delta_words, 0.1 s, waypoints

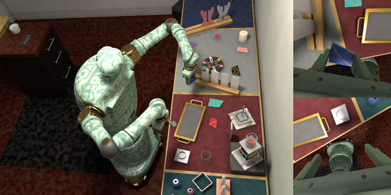R -145 1386 764, 0 100 0, -43 0 -90, 110. L 31 1480 1149, -1 100 1, -58 0 -82, 59. Base. Camera 1635, -14 81 57, 99 17 0

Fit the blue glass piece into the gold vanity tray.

R near 1 tipaway 0 L right 11 down 12 near 67 tipnear 1 cw 32 close 6 B501500500
